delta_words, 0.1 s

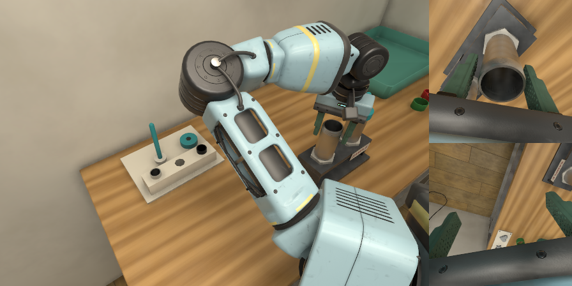R 533 243 372, 0 100 0, -91 0 42, 110. L 270 480 490, -1 100 1, -87 -1 49, 57. Base. Camera 643, -3 71 70, 100 4 0

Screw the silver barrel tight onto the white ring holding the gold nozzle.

R right 0 L up 1 tipaway 1 ccw 28 B500500500
